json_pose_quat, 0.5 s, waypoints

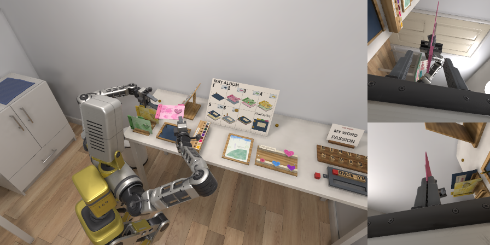R 486 32 221, 57 82 0, 0 0 -100, 1. L 460 231 222, 17 -98 -9, -7 -10 99, 60. Base. Camera -74 -665 1079, 46 54 -70, 75 -66 -2
{"right": {"position": [0.486, 0.032, 0.221], "rotation": [0.675, -0.676, 0.209, -0.210], "gripper": 0.001}, "left": {"position": [0.460, 0.231, 0.222], "rotation": [0.669, 0.738, 0.032, 0.088], "gripper": 0.060}, "base": [0.000, 0.000, 0.000]}

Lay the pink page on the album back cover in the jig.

{"right": {"position": [0.484, 0.033, 0.149], "rotation": [0.648, -0.671, 0.247, -0.263], "gripper": 0.000}, "left": {"position": [0.438, 0.252, 0.229], "rotation": [0.383, 0.875, -0.276, 0.108]}, "base": [0.000, 0.000, -0.001]}
